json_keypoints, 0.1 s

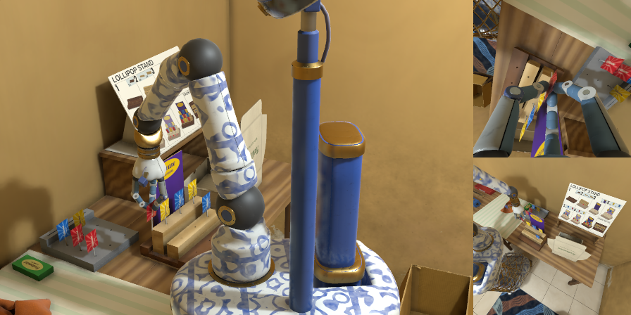R 309 -270 198, 3 0 -100, 80 -60 2, 7, tips 0 -14 147, 9 6 144, -9 6 145. Base. Camera 152 1219 1038, -5 -90 -43, -100 6 0
{"arm": {"points": [305.4, -270.8, 318.3, 297.7, -262.0, 198.1, 319.8, -278.4, 198.6], "thumb": [0.0, -14.1, 146.5], "index": [8.6, 5.5, 144.5], "middle": [-9.4, 5.6, 145.4]}, "base": [0.0, 0.0, 0.000]}

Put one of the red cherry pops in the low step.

{"arm": {"points": [252.2, -286.2, 317.0, 249.4, -278.3, 196.9, 265.3, -290.5, 197.4], "thumb": [0.0, -4.6, 141.7], "index": [8.2, 0.7, 143.3], "middle": [-4.4, -3.3, 140.6]}, "base": [-0.3, -0.1, 0.000]}
